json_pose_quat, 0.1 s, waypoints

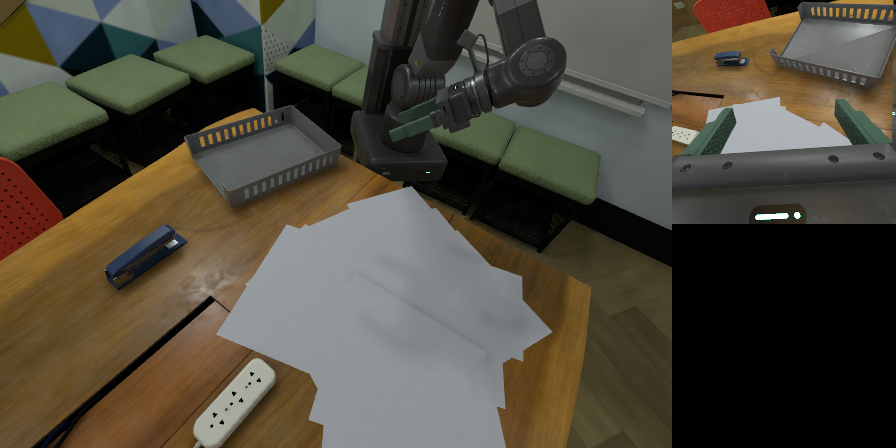R 405 -172 1041, -24 -77 -59, -87 44 -23, 110. Camera 930 -411 1370, -64 17 -74, 15 98 10
{"arm": {"position": [0.405, -0.172, 1.041], "rotation": [0.323, 0.419, -0.786, 0.319], "gripper": 0.110}}

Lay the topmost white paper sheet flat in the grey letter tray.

{"arm": {"position": [0.416, -0.171, 1.030], "rotation": [0.332, 0.417, -0.783, 0.321], "gripper": 0.089}}
